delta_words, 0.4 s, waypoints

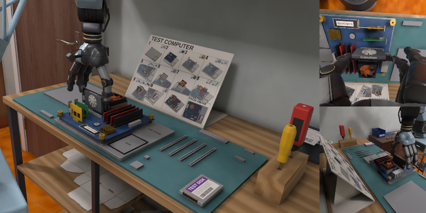R -204 394 1022, 0 100 0, -76 0 66, 110, tips 0 -69 176, 30 94 176, 0 65 178, -30 94 176. Base. Camera 514, 3 39 92, 100 -8 0

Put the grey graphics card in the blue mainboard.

R down 17 away 1 tipnear 1 close 15t500534498i500500500m500450493r500500500 B500500500
